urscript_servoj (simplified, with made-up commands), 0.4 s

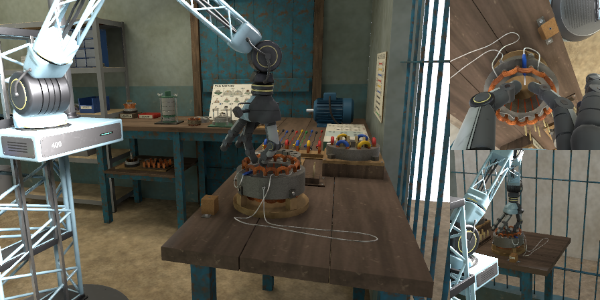R joints 10 40 32 97 -22 53 -124, 720 174 152, -7 1 -100, -90 42 6, 12, tips 0 -19 176, 30 119 162, 0 16 178, -30 120 161. Torso joints 498. Base. Camera 1075 -780 406, -42 88 -22, 90 43 -3
servoj([0.1707, 0.7056, 0.5561, 1.6939, -0.3885, 0.9179, -2.1691])
rq_move(235)
set_thumb([0.000, -0.019, 0.176])
set_index([0.030, 0.119, 0.162])
set_middle([0.000, 0.016, 0.178])
set_ring([-0.030, 0.120, 0.161])
set_torso([0.498])
set_base([0.000, 0.000, 0.0000])

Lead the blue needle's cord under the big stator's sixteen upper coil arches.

servoj([0.1690, 0.7229, 0.5543, 1.6956, -0.3926, 0.8931, -2.1656])
set_index([0.030, 0.125, 0.157])
set_middle([0.000, 0.017, 0.178])
set_ring([-0.030, 0.124, 0.157])
set_base([0.000, 0.000, 0.0001])
